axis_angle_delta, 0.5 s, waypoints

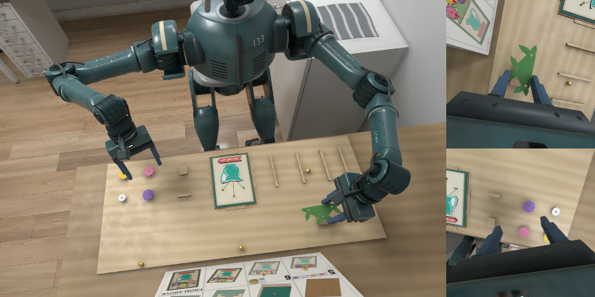R 403 -330 105, 29 10 -95, 34 -94 0, 80. L 609 155 74, -2 -36 -93, -100 5 0, 44. Base. Camera 821 -126 851, -51 3 -86, 16 99 -5

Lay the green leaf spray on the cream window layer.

right position: 0.0 0.0 0.0
left position: -4.5 -10.6 0.1; rotation: -0.58 0.68 -0.45 0.2; gripper: 3.2
base: 0.0 0.0 0.0
